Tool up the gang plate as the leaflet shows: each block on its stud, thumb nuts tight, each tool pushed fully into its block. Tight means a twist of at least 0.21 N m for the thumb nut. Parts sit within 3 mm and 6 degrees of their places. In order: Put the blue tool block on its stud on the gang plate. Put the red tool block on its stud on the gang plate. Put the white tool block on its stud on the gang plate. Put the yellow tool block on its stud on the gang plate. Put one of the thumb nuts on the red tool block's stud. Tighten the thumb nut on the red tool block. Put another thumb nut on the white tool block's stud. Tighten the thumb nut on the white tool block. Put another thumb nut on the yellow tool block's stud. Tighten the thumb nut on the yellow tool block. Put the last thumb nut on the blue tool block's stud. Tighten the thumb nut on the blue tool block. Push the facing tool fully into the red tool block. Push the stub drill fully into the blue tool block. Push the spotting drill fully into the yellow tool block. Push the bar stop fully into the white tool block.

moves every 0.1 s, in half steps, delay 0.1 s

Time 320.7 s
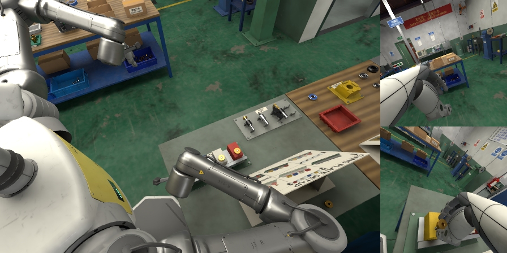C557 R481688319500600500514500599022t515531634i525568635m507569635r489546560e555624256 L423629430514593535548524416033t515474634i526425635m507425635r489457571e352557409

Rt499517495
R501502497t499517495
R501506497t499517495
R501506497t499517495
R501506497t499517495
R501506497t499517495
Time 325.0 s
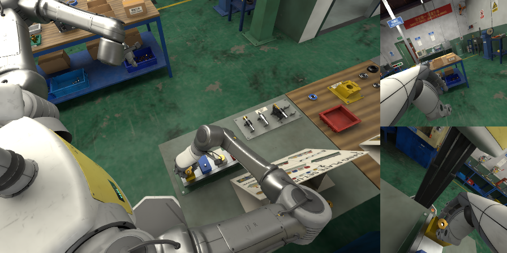C557 R482692319501600499404501472022t515531634i526568635m507569635r489546560e553624265 L423629429514593535548524416033t515474634i526425635m507425635r489457571e352557409

R499500498503530501500t500501500i500499500m500499500
Rt500499500i500501500m500500499
Rm500501500
Rt500500499i500501500
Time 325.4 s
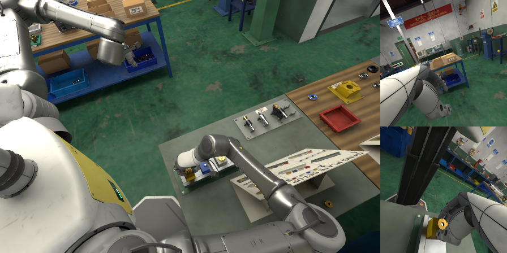C557 R482692319500600500400500499025t515529634i526569636m508570635r489546560e555624256 L423629429514593535548524416033t515474634i526425635m507425635r489457571e352557409

R499494498t500499500i500501500m500501500
R499492498500486500500t499497500i500504500m500504500
R498494496500462500500t499497500
R499498498500434500500t500498500i500504500r500499502
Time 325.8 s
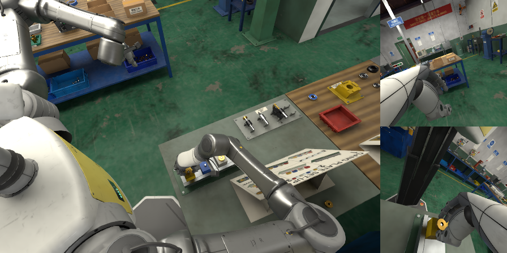C557 R482692319500600500400500492029t515527634i526572636m508573635r489546560e555624260 L423629429514593535548524416033t515474634i526425635m507425635r489457571e352557409

R500500500499410498500r500499506
R497498499499394498500m499501500r500498508
R497498499499390498500r500498507
R499498498499388498500r500499505
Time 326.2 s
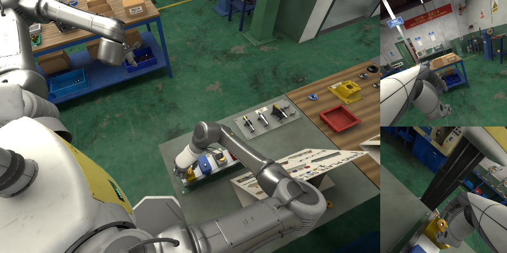C557 R482692319500600501421500439033t514526634i526575636m507575635r489545566e551623274 L424629430514593535548524416033t515474634i526425635m507425635r489457571e352557409

R500498496498388496500
R498496496498388496500r500500502
R499498498499390498500
R499498498501390497500e449440586
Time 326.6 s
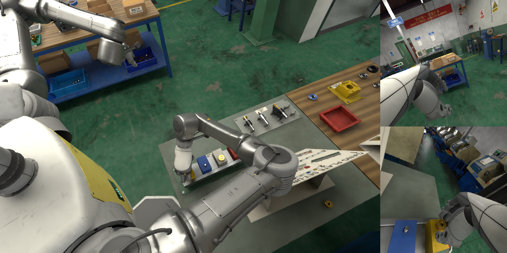C557 R481692319499600501490501400033t514526634i526575636m507575635r489544571e542617294 L423629430514593535548524416033t515474634i526425635m507425635r489457571e352557409

R501498497500388496500e447430582
R501496497498388496500
R500496496499388498500
R500498496499388498500
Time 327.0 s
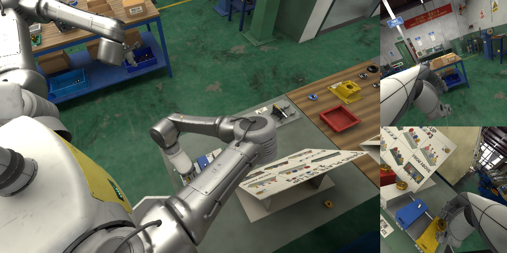C557 R482692319500600500565501424033t514526634i526575636m507575635r489543571e531606310 L423629430514593535548524416033t515474634i526425635m507425635r489457571e352557409

R500498496499390498500e460446540
R501496497501390497500
R499496498501390497500e479450522
R498496496500390500500
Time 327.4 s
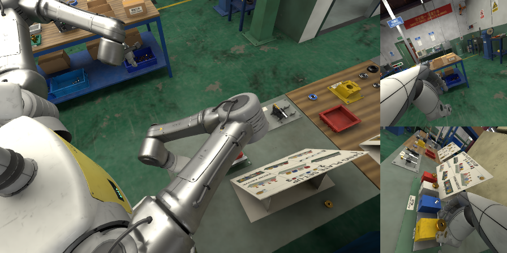C557 R482692319500600500600500496033t514526634i526575636m507575635r489543571e524594318 L423629430514593535548524416033t515474634i526425635m507425635r489457571e352557409

R498498496500390500500
R500496496500392500500
R500496496502392499500
R500496496502404499500e491432499
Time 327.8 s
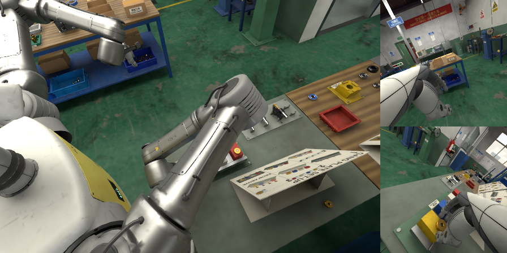C557 R482691319500600500564500577033t514526634i526575636m507575635r489543571e520579320 L423629430514593535548524416033t515474634i526425635m507425635r489457571e352557409

R498498496500432500500e508456488
R497498497498452501500e590506429
R498500496501464502500t500501500i500498500m500499500e666562357
R507502495503480501500t501505500i500494500m500495500e632562375
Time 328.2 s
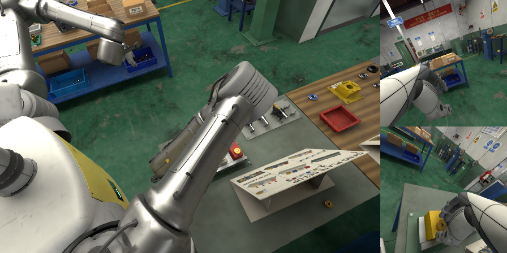C557 R481691319501600499523500597033t514526634i526575636m507575635r489543571e526575315 L423630430514593535548524416033t515474634i526425635m507425635r489457571e352557409

R511506495e557534438
R500504500501500502500t501504500i500494500m500495500e516512481
Rt501504500i499499499m500495500
Rt500499500m500495500
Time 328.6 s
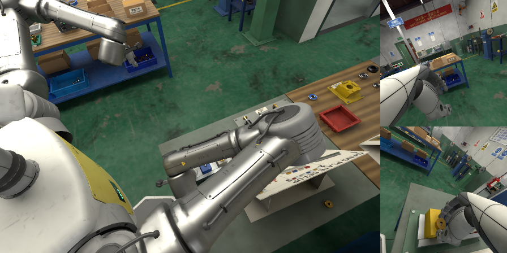C557 R482692319501600500514500599025t515529634i526570636m507570635r489543571e543584299 L424629429514593535548525416033t515474634i526425635m507425635r489457571e352557409

Rt500504499i499497499m500499499
Rt501512497i500493499m500497498r500500498
Rt502519495i499491498m500495497r500500497
R500498496500504500500t501515496i499493498r500500497
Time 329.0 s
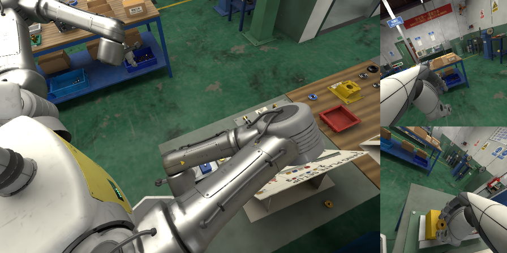C557 R482692319500600500514500599023t515529634i525568635m507569635r489543571e543584299 L423629430514593535548524416033t515474634i526425635m507425635r489457571e352557409

R499498498500526500500t501512497m500495498r500500497
R499500498500554500500t501513496m500494497r500500497
R501500497502582499500t501512497m500495498r500500497
R501500497502602499500t501514497m500494498r500501497e471598525
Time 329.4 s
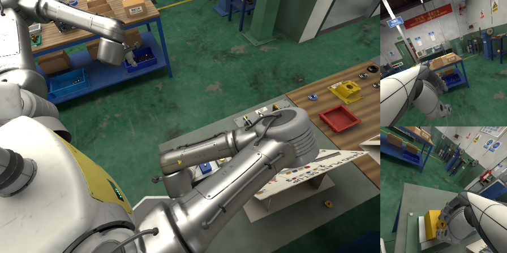C557 R481692319500600500533500594022t515530634i526567635m507569635r489544567e543591299 L423629430514593535548524416033t515474634i526425635m507425635r489457571e352557409

R501500497500610500500t501516496i499492498m499493498r500501497e448560552
R499500498500610500500t501517495r500501497e435514570
R498500496499610498500t501516495r500501497e435488568
R500500496499610498500t501516495m500493497e442466558
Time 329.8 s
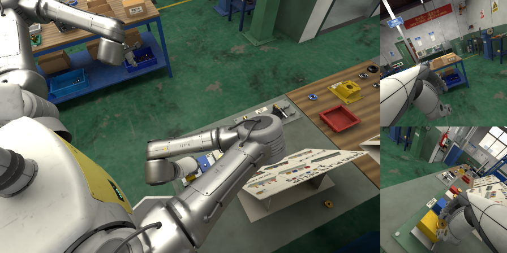C557 R482692319499600501593501536021t515531634i526567635m506569635r489545562e530602312 L423629430514593535548524416033t515474634i526425635m507425635r489457571e352557409

R500500496499612498500t501516496r500501498e465472536
R499498498500612500500t501516496r500501499e498506501
R501498497499610503500t501516495e518516482
R500500496499610503500t501515496i498491497e526518474
